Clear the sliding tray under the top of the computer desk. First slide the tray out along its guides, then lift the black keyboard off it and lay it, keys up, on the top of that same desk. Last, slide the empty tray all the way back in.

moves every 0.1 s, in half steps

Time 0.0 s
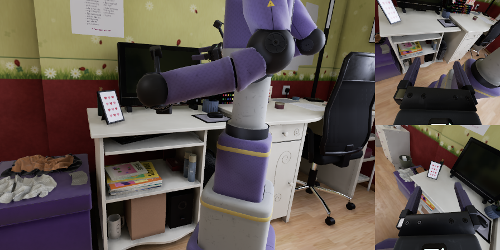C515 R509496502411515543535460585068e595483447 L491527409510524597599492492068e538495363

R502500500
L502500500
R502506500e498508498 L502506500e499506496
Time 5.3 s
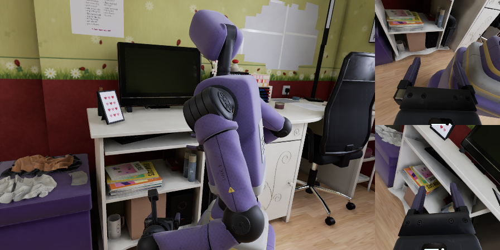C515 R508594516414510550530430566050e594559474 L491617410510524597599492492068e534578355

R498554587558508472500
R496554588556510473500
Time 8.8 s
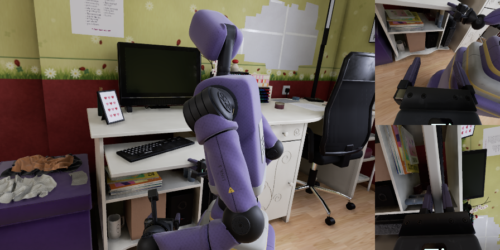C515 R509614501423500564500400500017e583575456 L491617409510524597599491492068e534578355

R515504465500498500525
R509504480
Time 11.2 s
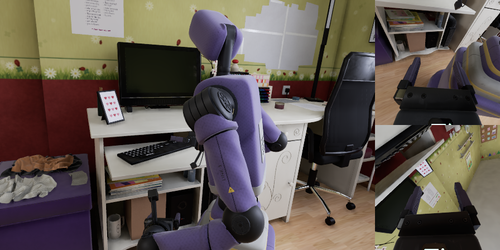C515 R489583494403499525477468408068e587571466 L491617409510524597599491492068e534578355

R447470523562486480500
R449474522562490482500
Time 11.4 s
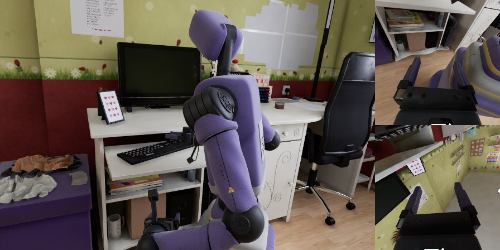C515 R484580495402500520480486403068e583573474 L491617409510524597599492492068e534578355

R451476522562492482500
R454480519564492482500
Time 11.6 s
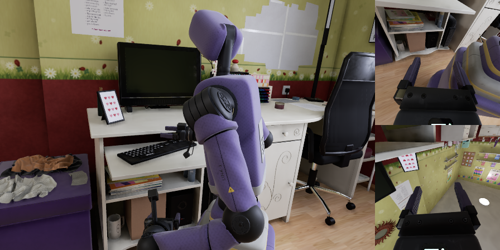C515 R477577498401503516484516403068e579574481 L491617410510524597599491492068e534578355

R456484519564494482500
R457488521562496480500
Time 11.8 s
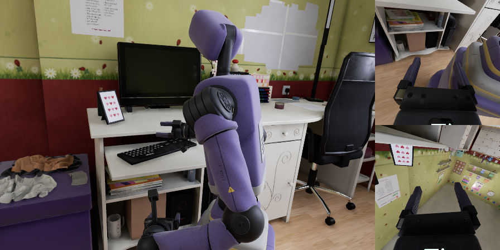C515 R472575500401506515489540409068e575573488 L491617410510524597599492492068e534578355

R459490521561496478500
R463494520561498478500
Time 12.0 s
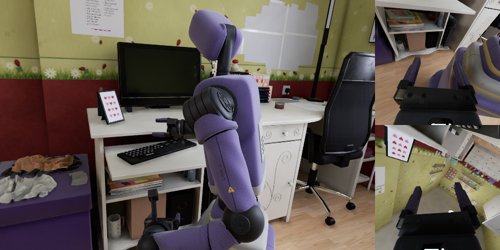C515 R467574503402511515494561421068e570571495 L491617410510524597599492492068e534578355

R465498520561500476500
R467502520561500474500
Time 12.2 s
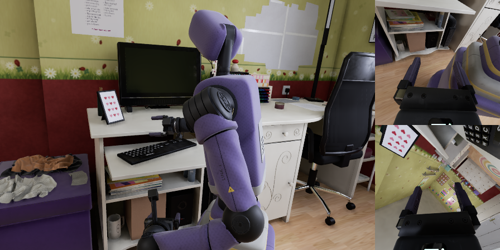C515 R463574505403515518501578437068e565569500 L491617410510524597599492492068e534578355

R470504517560500472500
R474508516558500470500
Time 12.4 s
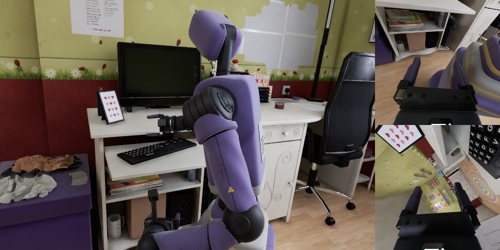C515 R459575507405520522509590457068e560566505 L491617410510524597599492492068e534578355

R476512516556498469500
R480514513555500465500
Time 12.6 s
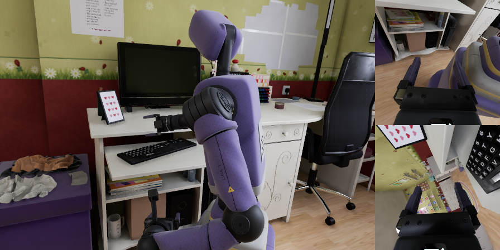C515 R456577509407526527520595477068e555564509 L491617410510524597599492492068e534578355

R483516511555500463500
R485520510553498461500
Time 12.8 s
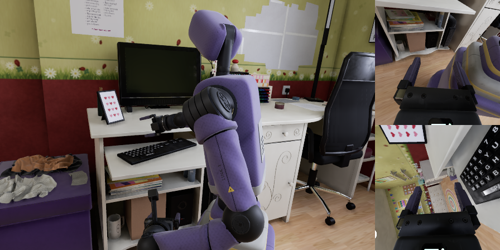C515 R454579510412533533534594497068e550562510 L491617410510524597599492492068e534578355

R485524508548498460500
R489526506546496456500
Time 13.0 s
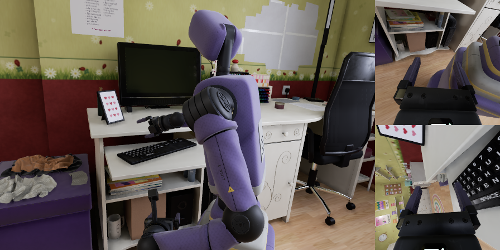C515 R453581511415537538544589511068e545562511 L491617410510524597599492492068e534578355

R493526505545494452500
R497528505543494451500
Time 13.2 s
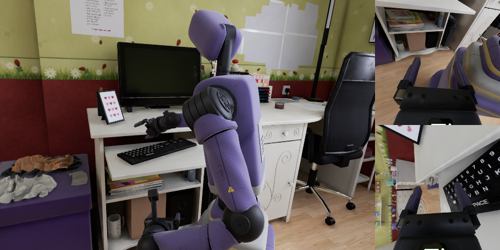C515 R452585512423546545561573530068e540562511 L491617410510524597599492492068e534578355

R496530503538494449500
R497534505538490449500
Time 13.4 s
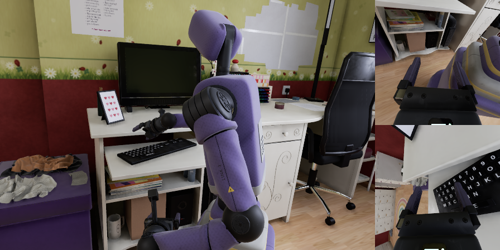C515 R451588513432552551573554542068e535563510 L491617410510524597599492492068e534578355

R493536507538486449500
R486544514535478452500
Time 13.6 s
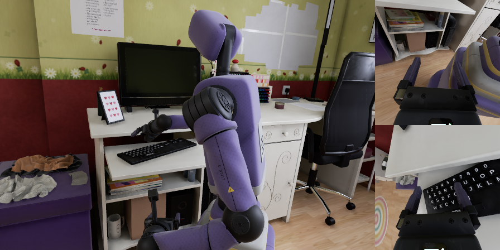C515 R450592514440557556579532552068e530563509 L491617410510524597599492492068e534578355

R481550521530472459500
R483542521523474468500
